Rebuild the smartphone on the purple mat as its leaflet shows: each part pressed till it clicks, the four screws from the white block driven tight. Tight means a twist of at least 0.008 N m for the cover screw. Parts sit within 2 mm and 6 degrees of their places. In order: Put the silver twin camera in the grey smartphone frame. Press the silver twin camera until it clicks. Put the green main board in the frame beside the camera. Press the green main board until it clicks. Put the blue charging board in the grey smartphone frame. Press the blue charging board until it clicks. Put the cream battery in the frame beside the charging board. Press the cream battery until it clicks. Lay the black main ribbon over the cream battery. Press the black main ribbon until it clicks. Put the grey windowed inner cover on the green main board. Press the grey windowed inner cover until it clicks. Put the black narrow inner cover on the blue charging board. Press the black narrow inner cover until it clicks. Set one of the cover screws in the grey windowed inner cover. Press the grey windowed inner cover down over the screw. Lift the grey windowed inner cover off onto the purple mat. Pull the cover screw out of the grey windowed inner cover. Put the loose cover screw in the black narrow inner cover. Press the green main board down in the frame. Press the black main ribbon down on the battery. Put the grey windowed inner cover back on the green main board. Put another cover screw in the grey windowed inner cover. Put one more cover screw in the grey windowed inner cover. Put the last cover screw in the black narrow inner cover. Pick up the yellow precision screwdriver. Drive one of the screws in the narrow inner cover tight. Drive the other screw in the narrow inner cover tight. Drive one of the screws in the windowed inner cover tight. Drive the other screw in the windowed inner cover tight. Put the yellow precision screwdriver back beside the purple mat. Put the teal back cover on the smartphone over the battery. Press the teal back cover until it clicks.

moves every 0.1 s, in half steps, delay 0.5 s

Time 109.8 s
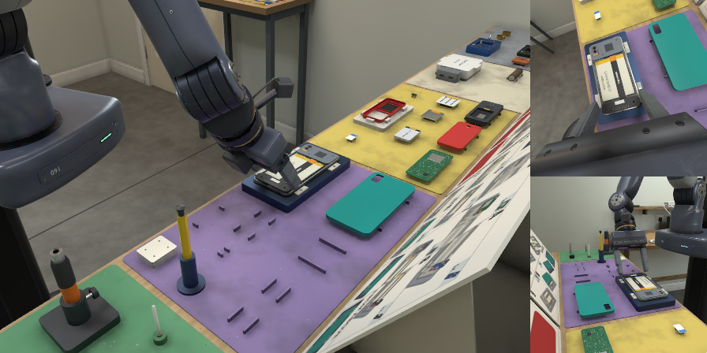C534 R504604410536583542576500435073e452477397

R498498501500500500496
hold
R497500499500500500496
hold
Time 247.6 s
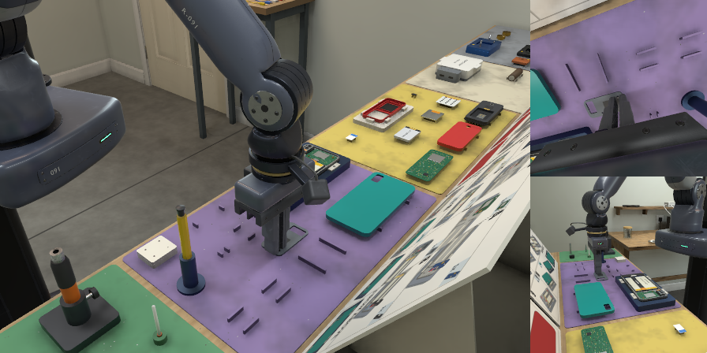C534 R504612375500600500435500424007e458484393

hold
hold
R497510499
hold
hold
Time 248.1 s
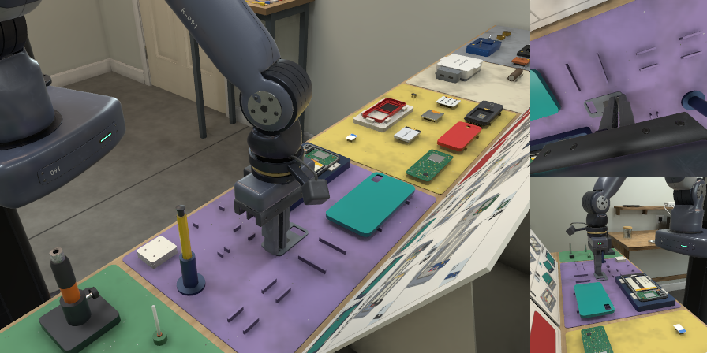C534 R504612375500600500435500424007e458484393

hold
hold
hold
hold
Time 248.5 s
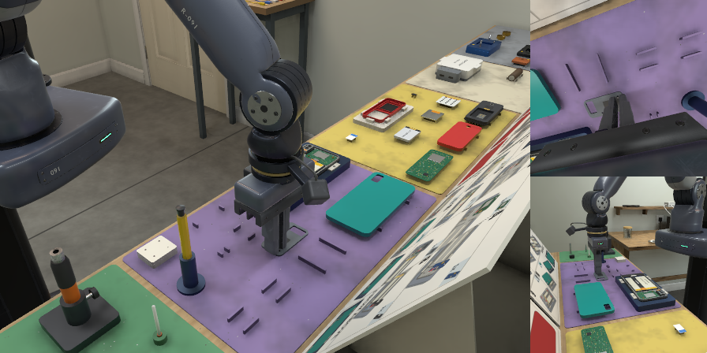C534 R504612375500600500435500424007e458484393

R498510501
hold
hold
hold
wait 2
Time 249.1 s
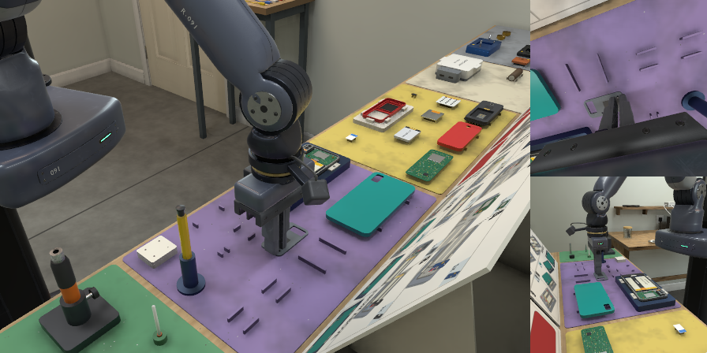C534 R504612375500600500435500424007e458484393

hold
hold
hold
hold
hold
hold
hold
hold
R498512501
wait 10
R498510501
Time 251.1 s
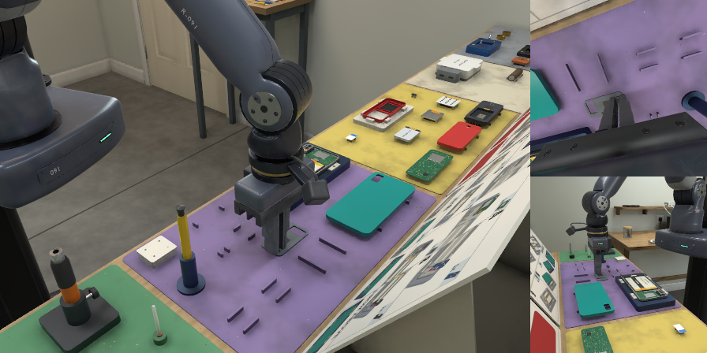C534 R504612375500600500435500424007e458484393

R498508501
R498504501
R498502501
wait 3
R497502499500500500497
hold
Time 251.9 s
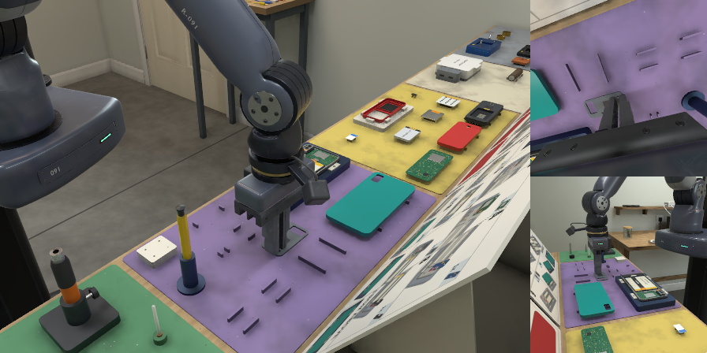C534 R504612375500600500435500424007e458484393

hold
hold
R498502501500500500497
hold
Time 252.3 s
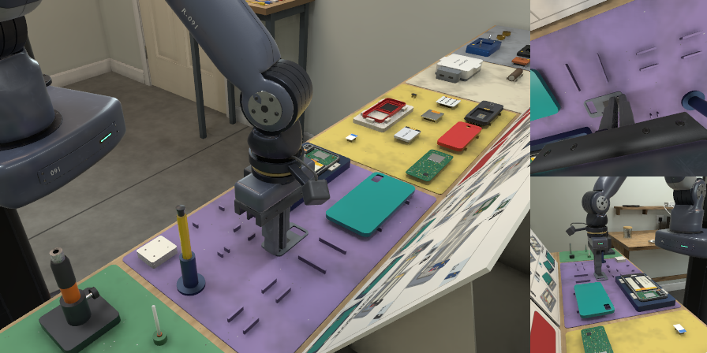C534 R504612375500600500435500424005e458484393

hold
R497502499500500500504
hold
hold
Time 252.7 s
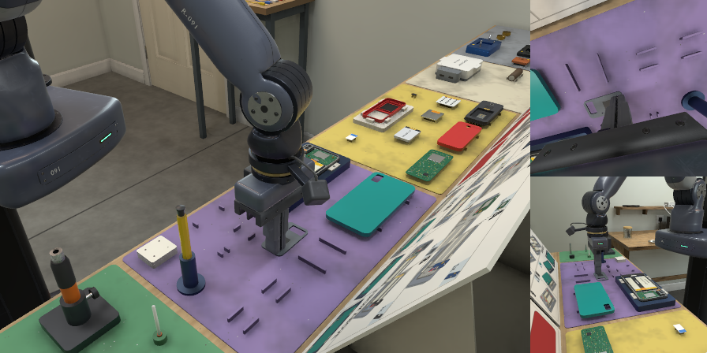C534 R504612375500600500435500424002e458484393

hold
hold
R500504500
R500506500
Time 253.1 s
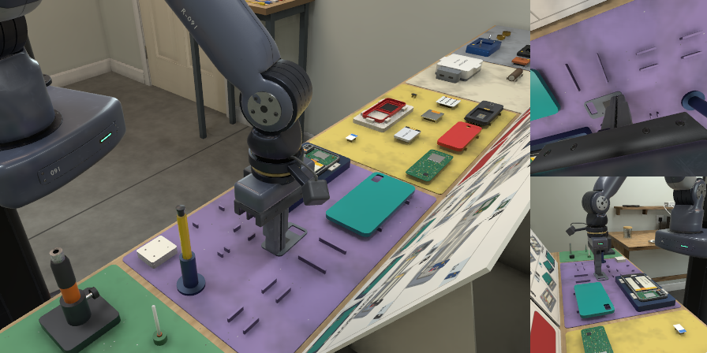C534 R504612375500600500435500424002e458484393

hold
hold
R498510501
R498512501
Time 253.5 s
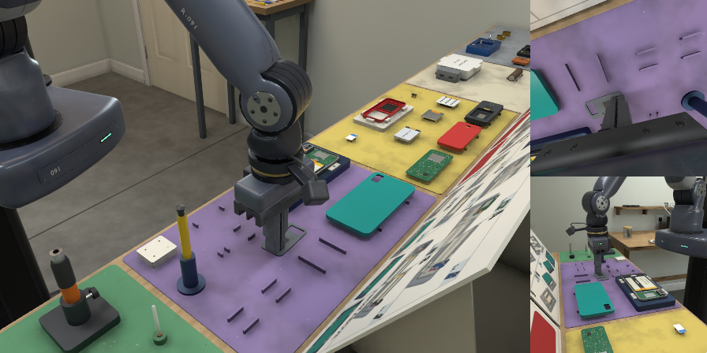C534 R504612375500600500435500424002e458484393

hold
hold
hold
R498512501499500496500
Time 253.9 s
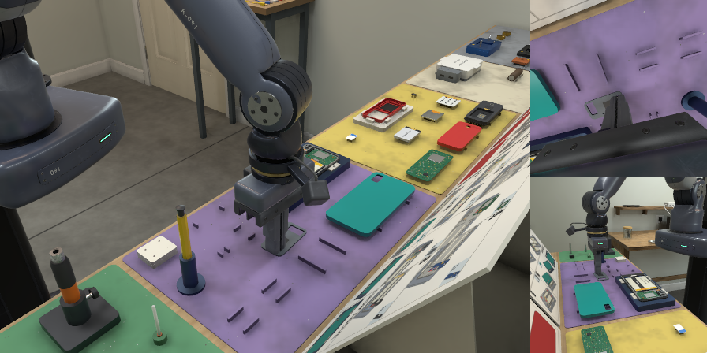C534 R504612375500600500435500424002e458484393

R498512501496500493500
hold
hold
hold
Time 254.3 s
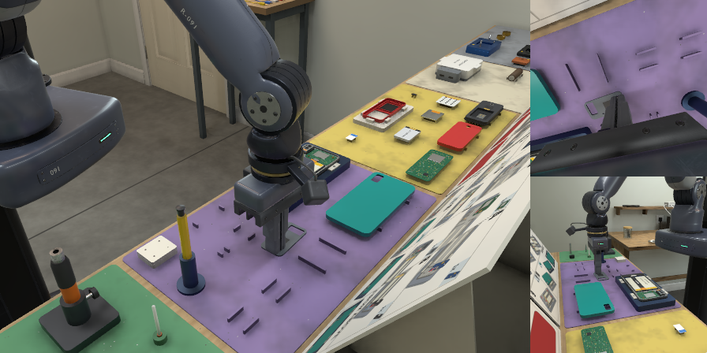C534 R504612375500600500435500424002e458484393

hold
hold
R498512501497500497500
R498510501494500494500
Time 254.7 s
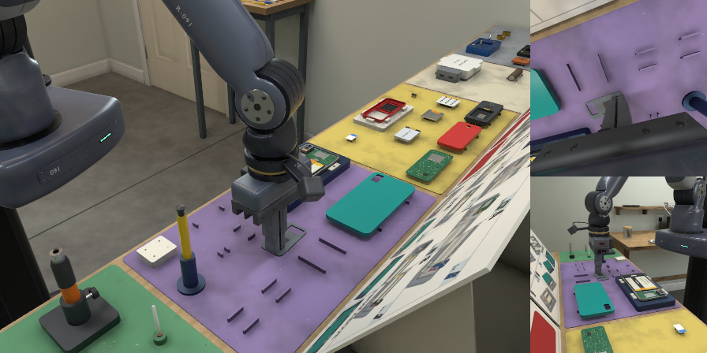C534 R504612375503600498435500424002e458483393

hold
R500512500499500498500
hold
hold
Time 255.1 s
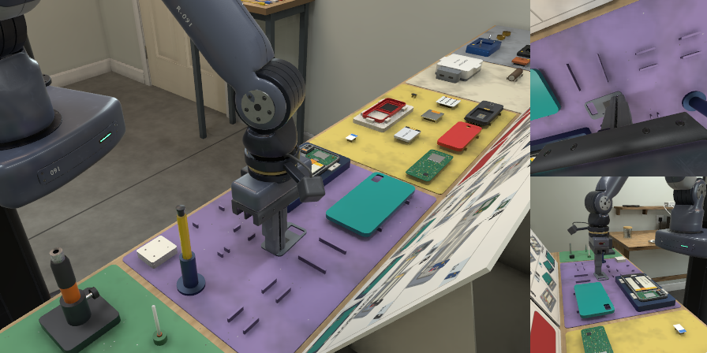C534 R504612375503600498435500424002e458483393

hold
R498512501496500495500
R498510501494500494500
hold
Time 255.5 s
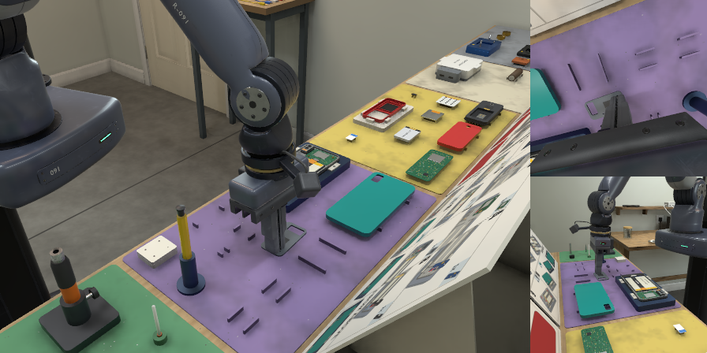C534 R504612375506600495434500424002e457482394

R500512500499500498490
hold
R500500500500500500500
R500500500501500502500
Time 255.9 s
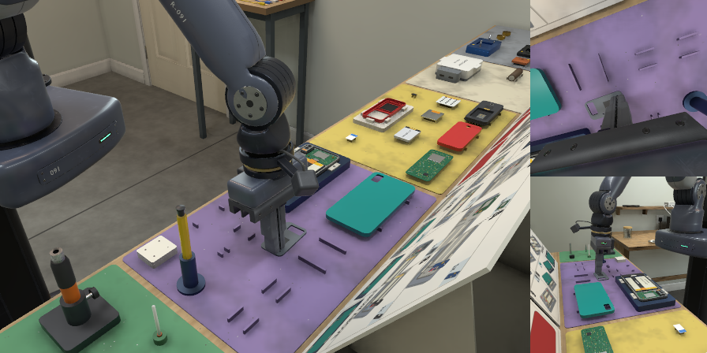C534 R504612375508599493434500424000e457482394

hold
hold
hold
R499506498496500495500
